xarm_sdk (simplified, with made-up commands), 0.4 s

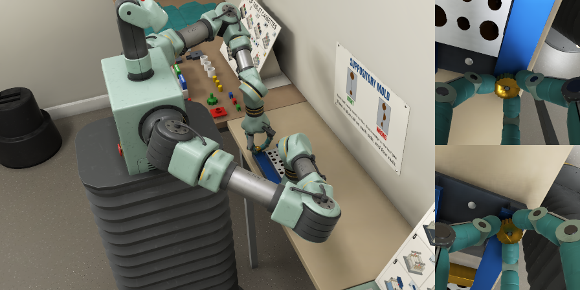R 375 -173 46, 0 0 -100, -99 15 0, 18, tips 0 -16 145, 18 4 146, -13 11 145. L 372 158 45, -1 0 -100, -70 -72 0, 18, tips 0 17 145, 11 -14 145, -16 -4 145. Base. Camera -49 -1193 1164, 16 78 -61, 96 -28 -10
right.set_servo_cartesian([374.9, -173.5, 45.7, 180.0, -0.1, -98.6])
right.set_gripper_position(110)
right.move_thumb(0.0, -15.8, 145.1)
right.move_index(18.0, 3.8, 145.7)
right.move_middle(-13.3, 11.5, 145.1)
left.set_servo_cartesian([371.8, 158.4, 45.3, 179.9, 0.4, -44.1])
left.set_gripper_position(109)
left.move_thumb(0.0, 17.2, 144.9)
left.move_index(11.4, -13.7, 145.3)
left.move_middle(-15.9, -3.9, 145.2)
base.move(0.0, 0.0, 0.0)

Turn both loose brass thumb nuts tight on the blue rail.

right.set_servo_cartesian([373.5, -173.6, 46.3, 180.3, 0.0, -117.4])
right.set_gripper_position(17)
right.move_thumb(0.0, 3.9, 134.0)
right.move_index(-16.2, 1.3, 126.1)
right.move_middle(7.7, -10.5, 127.1)
left.set_servo_cartesian([371.9, 158.0, 46.1, 180.2, 0.2, -62.6])
left.set_gripper_position(21)
left.move_thumb(-1.0, -3.8, 133.9)
left.move_index(-6.6, 14.3, 127.3)
left.move_middle(15.1, -0.9, 127.2)
base.move(0.0, 0.1, 0.0)
